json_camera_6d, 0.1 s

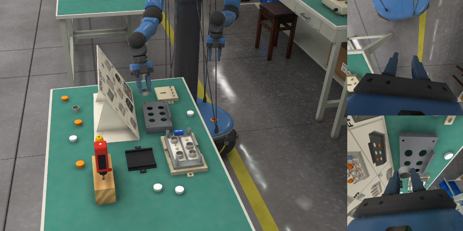R -129 -116 1890, 14 97 18, 93 -19 31, 31. L 218 -309 2253, -1 83 55, 100 3 -3, 38. Base. Camera 1089, 1 -83 -56
{"right": {"position": [-0.129, -0.116, 1.890], "rotation": [-0.333, -0.121, 0.935, 0.932, -0.191, 0.308], "gripper": 0.031}, "left": {"position": [0.218, -0.309, 2.253], "rotation": [0.048, -0.554, 0.831, 0.999, 0.035, -0.034], "gripper": 0.038}, "base": [0.000, 0.000, 0.000]}

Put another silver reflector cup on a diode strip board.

{"right": {"position": [-0.129, -0.114, 1.890], "rotation": [-0.333, -0.122, 0.935, 0.932, -0.191, 0.308], "gripper": 0.027}, "left": {"position": [0.218, -0.308, 2.252], "rotation": [0.047, -0.553, 0.832, 0.999, 0.036, -0.033], "gripper": 0.038}, "base": [0.029, 0.028, -0.027]}
